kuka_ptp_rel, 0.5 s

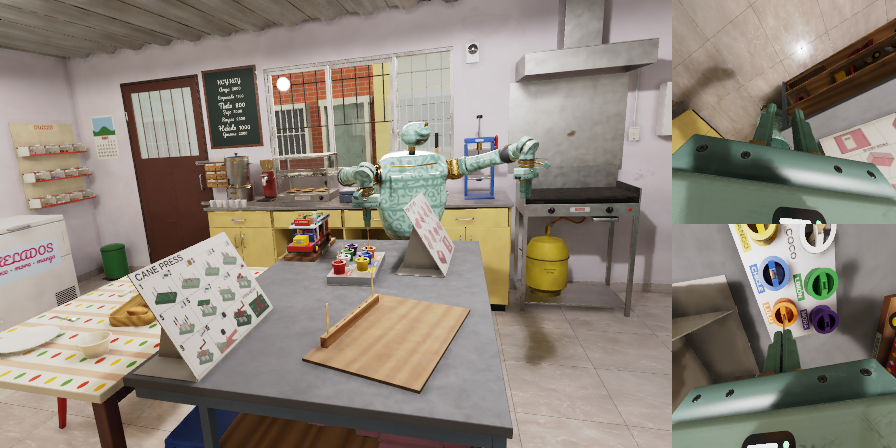R joints 105 36 -89 48 132 -121 76, 626 -364 1043, -1 0 -100, -38 -92 0, 1. L joints 118 41 -102 62 144 -120 86, 594 347 1100, 1 -1 -100, 41 -91 1, 24. Torso joints 304. Base. Camera 2253 -665 1413, -97 10 -21, 12 99 -7

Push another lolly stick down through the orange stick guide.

R: PTP_REL {A1 -6.09, A2 0.93, A3 0.89, A4 1.73, A5 -6.10, A6 7.75, A7 -3.56}
R: GRIP(0.0)
L: PTP_REL {A1 -0.02, A2 -0.08, A3 0.00, A4 -0.14, A5 0.02, A6 -0.03, A7 -0.04}
